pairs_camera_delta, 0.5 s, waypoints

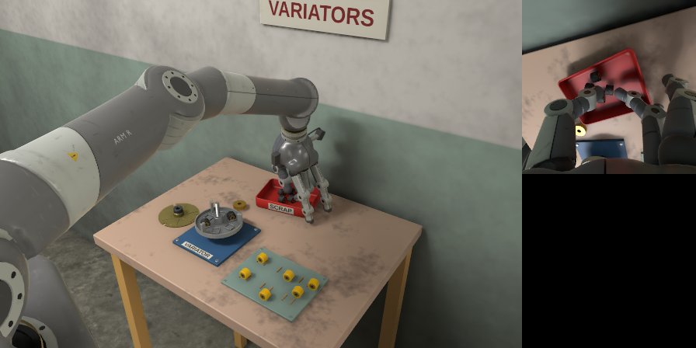R 84 44 1164, 3 76 65, 61 50 -62, 18, tips 0 -21 175, 30 97 175, 0 20 178, -30 96 176. Camera 665, -3 -86 -50

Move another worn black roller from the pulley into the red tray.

position x=-1 y=-16 z=-9 grip=+3 thumb thumb_x=+0 thumb_y=-1 thumb_z=+0 index index_x=+0 index_y=+28 index_z=-18 middle middle_x=+0 middle_y=+1 middle_z=+0 ring ring_x=+0 ring_y=+28 ring_z=-18
